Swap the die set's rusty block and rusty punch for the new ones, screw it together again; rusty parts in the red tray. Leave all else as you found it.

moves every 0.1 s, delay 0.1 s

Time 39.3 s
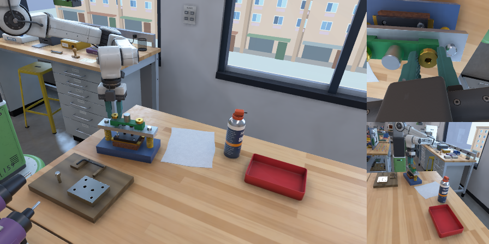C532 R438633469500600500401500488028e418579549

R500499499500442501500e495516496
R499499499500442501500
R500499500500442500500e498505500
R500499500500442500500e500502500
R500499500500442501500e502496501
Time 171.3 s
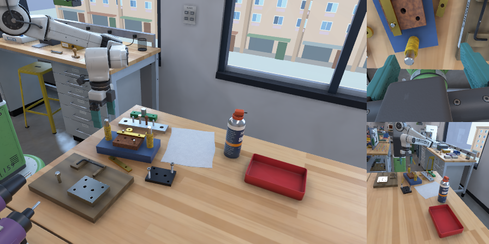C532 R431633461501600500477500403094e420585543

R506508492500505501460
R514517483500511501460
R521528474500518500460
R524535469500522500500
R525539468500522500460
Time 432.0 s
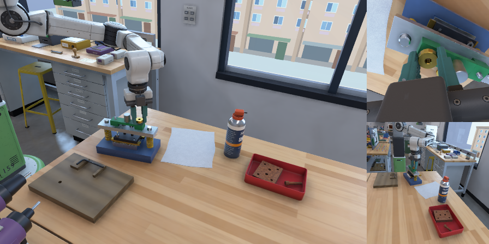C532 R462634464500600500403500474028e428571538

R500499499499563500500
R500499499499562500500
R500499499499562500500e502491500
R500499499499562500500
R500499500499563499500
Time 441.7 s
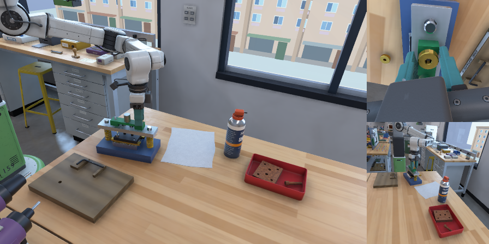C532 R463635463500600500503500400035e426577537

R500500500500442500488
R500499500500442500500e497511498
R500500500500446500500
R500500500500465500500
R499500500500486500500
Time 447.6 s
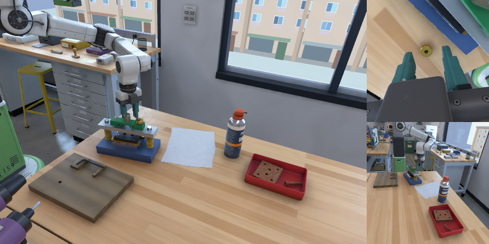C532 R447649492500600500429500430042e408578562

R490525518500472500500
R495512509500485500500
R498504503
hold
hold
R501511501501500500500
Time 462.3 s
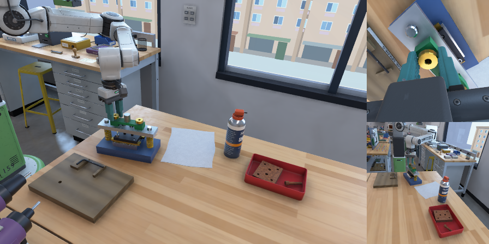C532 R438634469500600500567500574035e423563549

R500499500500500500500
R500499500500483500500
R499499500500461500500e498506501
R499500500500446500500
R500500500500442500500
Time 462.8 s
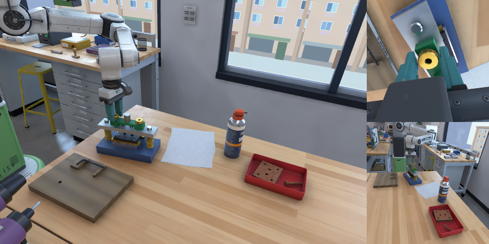C532 R438634469500600500538500592035e423564549

R500500500500442500500e497512500
R500500500501442500500
R500499500501442500500
R500500500500442500500
R500500500500442500500e496514499
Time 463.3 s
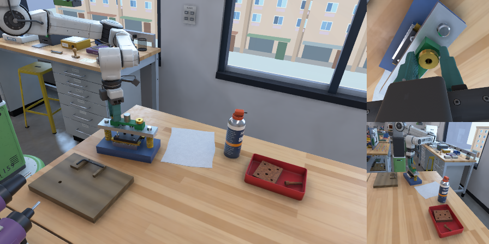C532 R438634469500600500439500579035e421571550

R499500500501442500500
R500499500501442500500
R500500500500442500500
R500500500500442500500e495515498
R499500500501442500500
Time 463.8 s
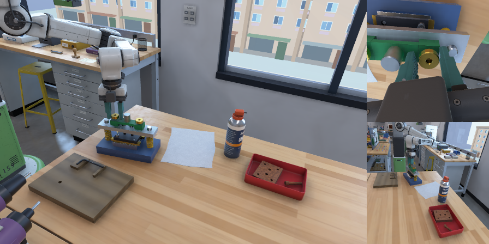C532 R438634469500600500400500497035e418580549

R500499500501442500500
R499500500500442500500
R500500500500442500500e497507499
R500500500500442500500e500501499
R500499500501443500500e502495501
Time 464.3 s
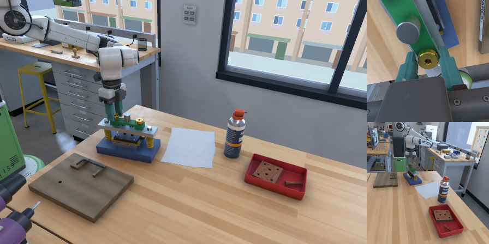C532 R438634469500600500462500408035e415588548

R499500500500443500500e500501499
R500500500500442500500e501497501
R500500500500441500500e499502500
R500499500500442500500e501497500
R499500500500442500488e499502499
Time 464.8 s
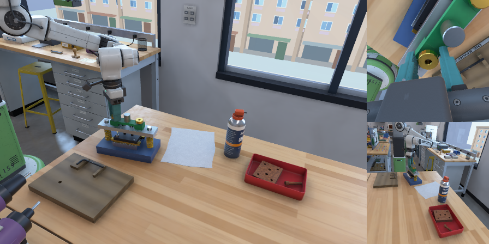C532 R438634469500600500561500420035e416587548

R500500500500442500500
R500500500500443500500e494518493
R500500500500459500500
R500499500500481500500
hold
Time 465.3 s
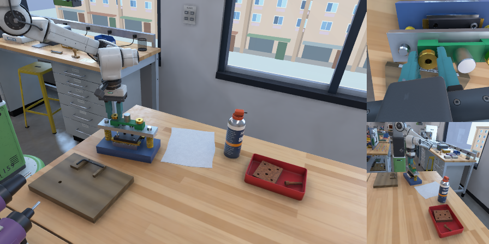C532 R438634469500600500600500496029e414592546

hold
R500499500500500500494
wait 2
R500499500500525500500
R500499500500550500500e508480506
R500499500500561500500
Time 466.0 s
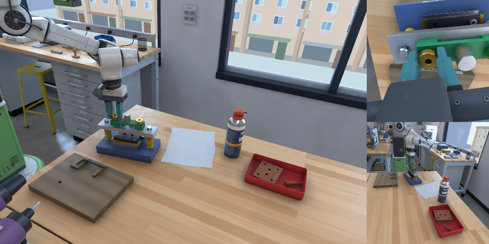C532 R438634469500600500597500475028e414592547

R500499500500562500500e508477505
R500499500500562500500
R500499500500562500500e507478504
R500499500500563500500
R500499500499563500500e506480502
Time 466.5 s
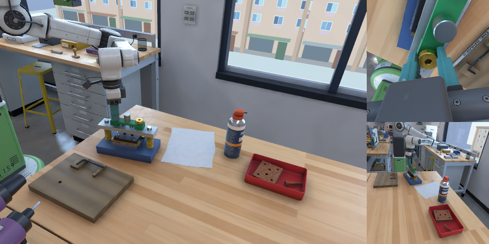C532 R438634469500600500520500402028e418580549

R500499500499562500500
R500499500500562500500
R500499500500562500500e505483500
R500499500499562500500
R500499500499562500500e504484500
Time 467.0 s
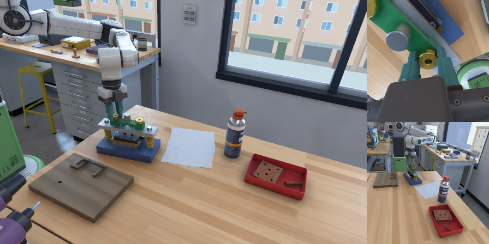C532 R438635469500600500420500440028e421571550

R500499500500562500500
R500499499500562500500
R500499500499562500500e503486498
R500499500499562500500e501492500
R500499500500560500500e499504500
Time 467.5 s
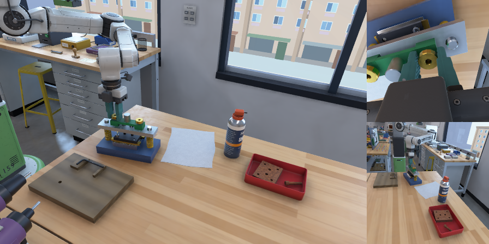C532 R438635469500600500411500545028e423564549

R500499500500560500500
R500499500500561500500
R500499500500561500500e500501500
R500499500500560500500
R500499500500561500500
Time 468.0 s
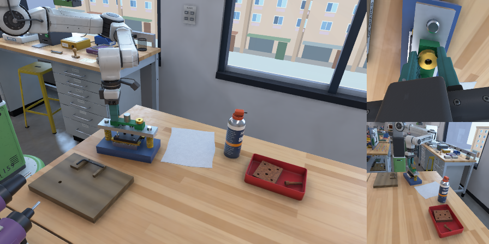C532 R438635469500600500498500600028e423564549

R500499500500560500510
R500499500500542500507
R500499500500519500500
hold
R500500500500498500500
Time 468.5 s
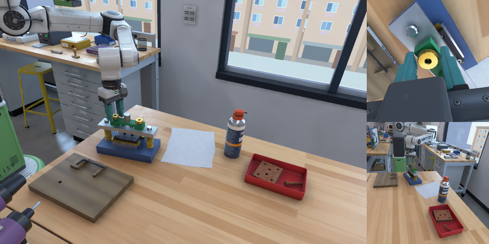C532 R438635469500600500564500577038e423562549

R500500500500480500500
R499500500500457500500
R499500500500443500500e497511501
R500500500500439500500
R500499500500439500500
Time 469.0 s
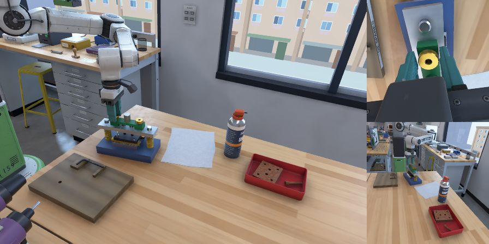C532 R438635469500600500508500600035e422565549

R500500500500439500500e497514499
R500500500501439500500
R500500500500439500500
R500499500500439500500e495515500
R499500500500439500500
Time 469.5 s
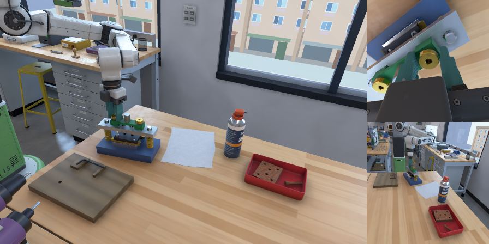C532 R438635469500600500414500552035e420573550

R499500500500439501500
R500500500501439500500e496516498
R500499500501439500500
R500500500501440500500
R500500500500440500500e494519495
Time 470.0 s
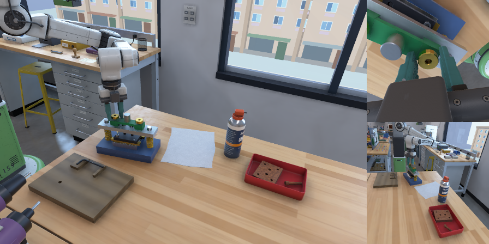C532 R438635469500600500410500457035e418581549

R500500500500439500500
R500499500500439500500
R499500500500439500500e492521493
R499500500500439500500
R500500500501439500500
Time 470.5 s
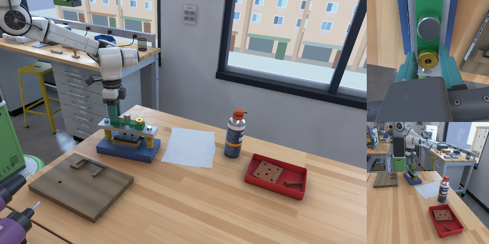C532 R438635469500600500508500400035e413593546

R500500500501439500500e492523489
R500500500500439500488
R499499500500440500500e490522488
R499500499500441500500e493514491
R500500499500459500500
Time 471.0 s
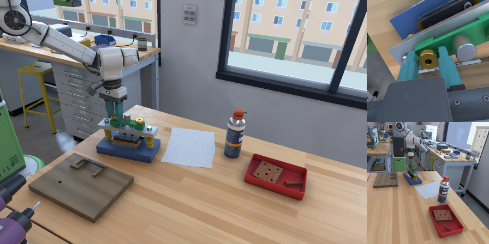C532 R438635469500600500592500461030e408605541

R500500500500482500500
hold
R500500500500500500493
R500500500500500500504
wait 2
R500500499500524500500e516466518
R500500500500547500500e522450525
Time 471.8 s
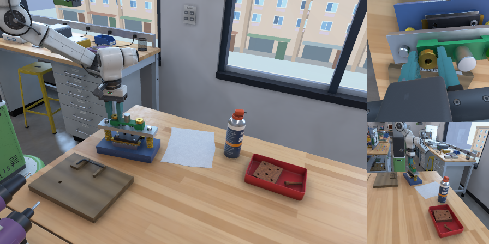C532 R438634469500600500599500487029e407607540

R500500500500559500500
R500500500500561500500e511473510
R500500500500562500500
R500500500500562500500e508477506
R500500500499561500500
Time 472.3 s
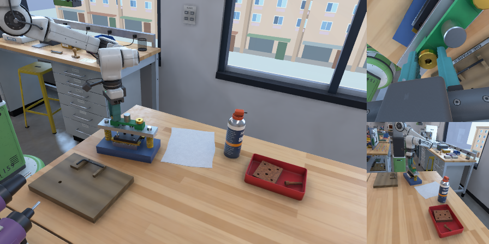C532 R438635469499600500544500410029e415588547

R500500500499561500500e507478505
R500500500499561499500
R500500500499562499500
R500500500500562500500e506481501
R500500500500561500500
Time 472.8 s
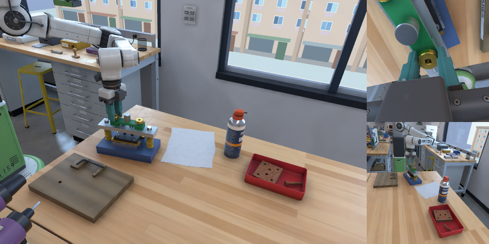C532 R438635469500600500440500420029e419578550

R500500500500560500500
R500500500500560500500
R500500500499560500500
R500500500499560500500
R500500500500561500500
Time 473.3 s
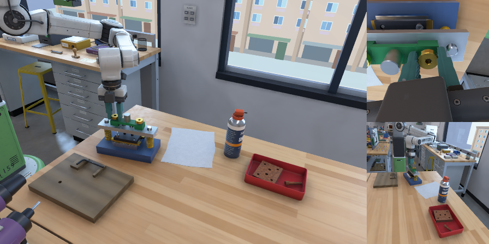C532 R438635469500600500401500517029e421570550

R500500500500562500500
R500500500500562500500
R500500500499561500500e503486500
R500500500499560500500
R500500500499560500500e499503500
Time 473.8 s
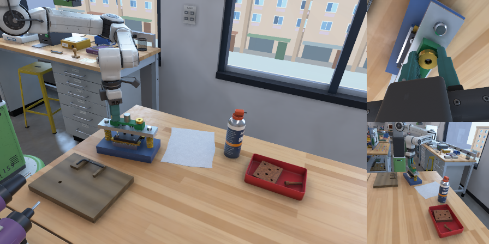C532 R438635469500600500470500595029e423564549

R500500499500560500500
R500500500499560500510
R500500500499544500506
R500500500499520500500
hold
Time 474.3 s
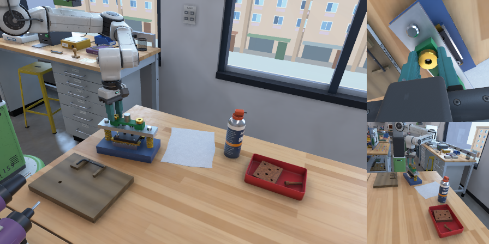C532 R438635470500600500564500577029e423563549

hold
hold
R500500500500499500500
R500499500500483500500
R500499500500460500500
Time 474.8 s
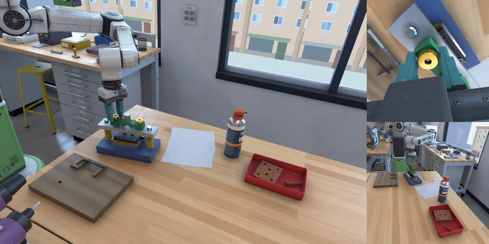C532 R438635469500600500567500574035e423563549

R499500500500444500500
R499500499500440500500e498510499
R500500500501440500500
R500500500501440500500
R500500500500439500500
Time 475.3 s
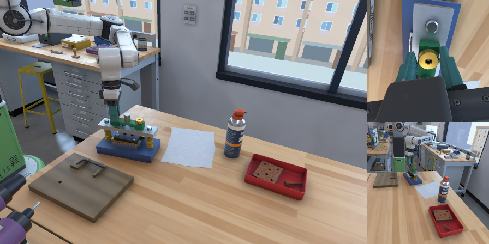C532 R438635469500600500483500598035e422568550

R500499500500439500500
R500499500501440500500e496515500
R500500500501440500500
R499500500500440500500
R500500500500439500500e495516498
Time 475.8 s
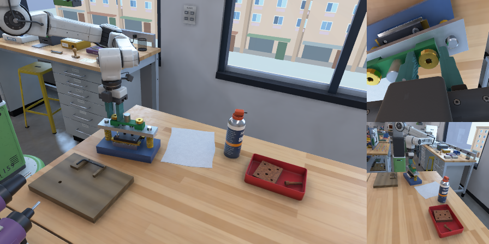C532 R438635469500600500408500540035e419577549

R500500500500439500500
R500500500501440500500
R499500500500440500500
R500500500500440500500e493520495
R500500500500439500500
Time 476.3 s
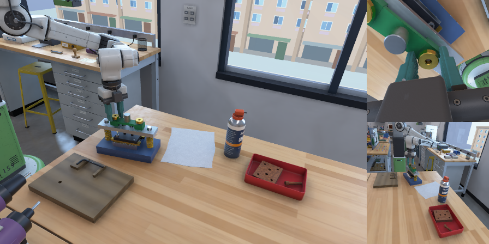C532 R438635469500600500429500429035e416587548

R500499500501439500500
R499500500501440501500e492521491
R500500500500440500500
R500500500500440500500
R500500500500440500488e490523488
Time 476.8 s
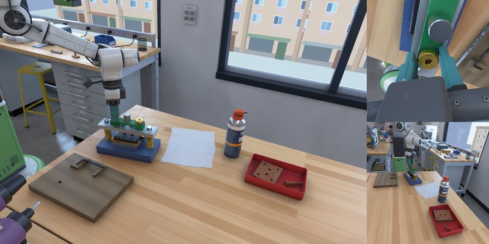C532 R438635470500600500530500405035e411598544

R500499499501441500500e496512493
R500499500501443500500e497508495
R499500500500457500500
R499500500500478500500
hold
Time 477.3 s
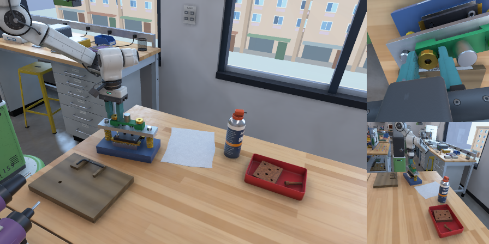C532 R438635469500600500596500472030e407606540

hold
R500500500500501500493
R500500500500501500504
R500500500500500500500
hold
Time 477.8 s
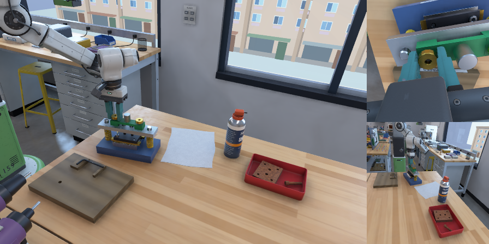C532 R438635470500600500598500478029e407607540

hold
R500500499500523500500e515467518
R500500499500545500500e521453525
R500500500500556500500
R500500500499559500500e510473510
R500500500499560500500
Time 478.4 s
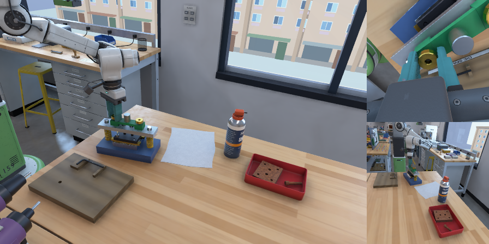C532 R438635469500600500567501425029e413594546

R500500500499559500500
R500500500500559499500e508479505
R500500500500559499500
R500500500499559500500
R500500500500559500500e506480503
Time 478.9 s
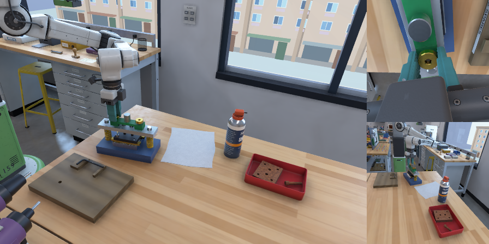C532 R438635469500600500467500406029e417583549

R500500500500559500500
R500500500500559500500
R500500500499560500500e505483501
R500500500499560500500e503488501
R500500500500559500500
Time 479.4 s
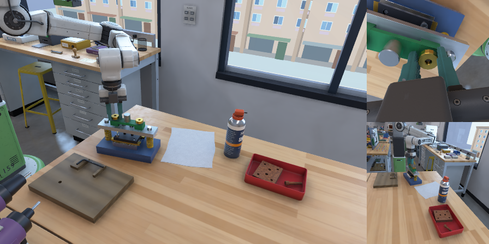C532 R438635469500600500401500484029e420573550

R500500500500559500500
R500500500499559500500
R500500500499559500500
R500500500500559500500
R500500500500559500500e504485500
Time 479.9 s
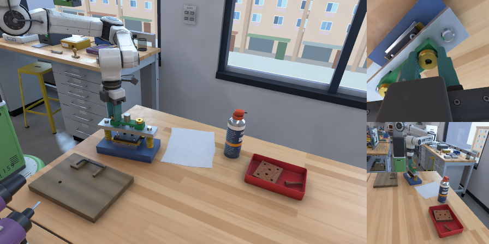C532 R438635469499600500438500578029e422568550

R500499500499553500500
R500499500499546500500
R500499500500542499500e499503501
R500499500500542499500
R500499500499542500500
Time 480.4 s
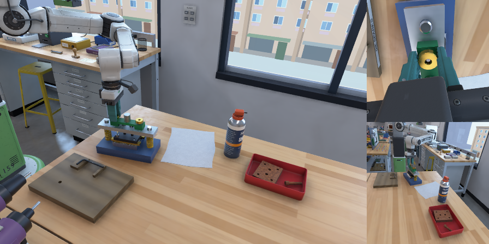C532 R438635469500600501521499598029e423564549

R500499500499540500500
R500499500500527500500
R500500500500491500500
hold
hold
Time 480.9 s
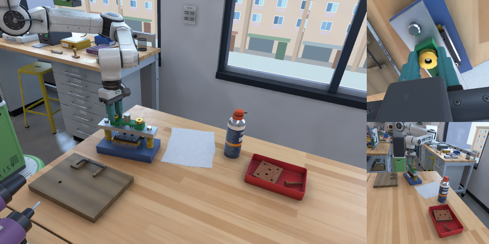C532 R438635469500600500550500587029e423563549

hold
hold
R499500500500499500514
hold
hold
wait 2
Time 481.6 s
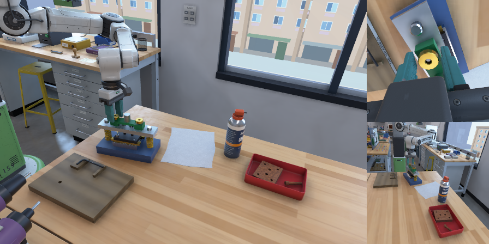C532 R438635469500600500548500588042e423564549

hold
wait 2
R500489500500488500500
R501479500500476500500
R502472502500466500500e498497503
R506473508501461501540e496497507
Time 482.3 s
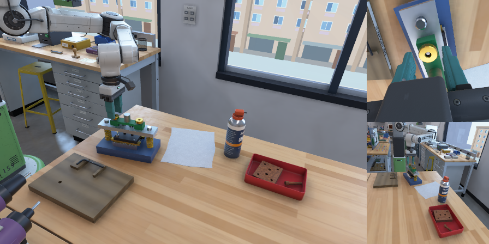C532 R438630470500600500527500596042e422563550

R519482523501458500540e489498516
R533493539500456500540e483499521
R540499548500456500540e480499524
R542500549500456500540
R541501548501457500540
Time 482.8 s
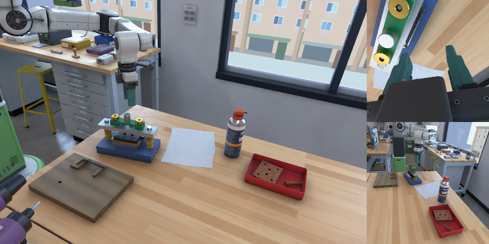C532 R453623486500600500451500587058e416562558

R538501546501459500532
R530500536500467499500
R521500525500478499500e497499503
R511500512501489500500e500495501
R504500504
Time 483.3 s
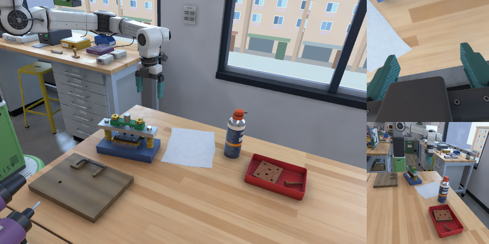C532 R469624504499600500411500546094e411564563

hold
hold
hold
hold
hold
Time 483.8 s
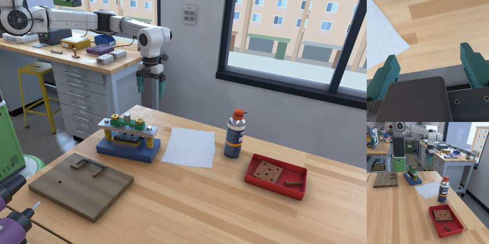C532 R469624505499600501411499545094e412562563

hold
hold
hold
